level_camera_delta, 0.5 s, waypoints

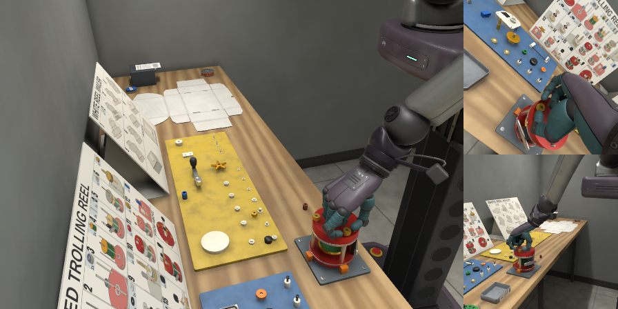R 207 511 521, 0 100 0, -91 0 -42, 11, tips 17 29 106, 17 66 108, 7 43 74, -10 40 66, -22 39 60. Base. Camera 614, -1 53 85, 100 3 0

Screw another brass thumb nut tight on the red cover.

R500500500500500500495t500500500i500491500m500500500r500500500l500500500 B500500500
